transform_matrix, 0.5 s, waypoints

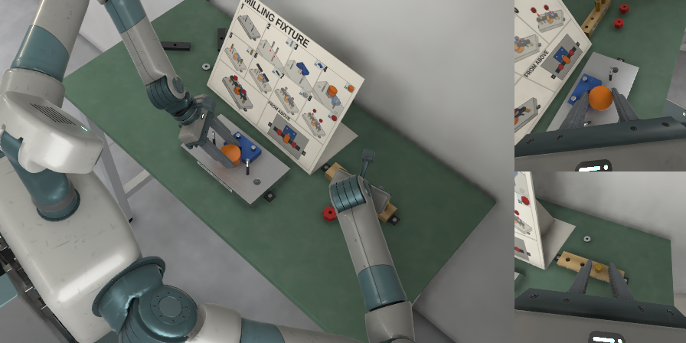R 692 -168 930, 62 21 -76, 32 -95 0, 40. L 493 133 909, 37 -43 -82, -76 -64 -1, 55. Camera 3 -549 2124, 35 41 -84, 78 -63 2
right matrix: 0.718 0.320 0.618 0.692 0.244 -0.947 0.206 -0.168 0.652 0.003 -0.758 0.930; gripper: 0.040
left matrix: 0.526 -0.764 0.373 0.493 -0.631 -0.645 -0.432 0.133 0.571 -0.008 -0.821 0.909; gripper: 0.055

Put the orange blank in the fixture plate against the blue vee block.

right matrix: 0.719 0.320 0.618 0.693 0.245 -0.947 0.206 -0.168 0.651 0.004 -0.759 0.929
left matrix: 0.529 -0.764 0.370 0.499 -0.629 -0.645 -0.434 0.133 0.570 -0.003 -0.822 0.922; gripper: 0.045
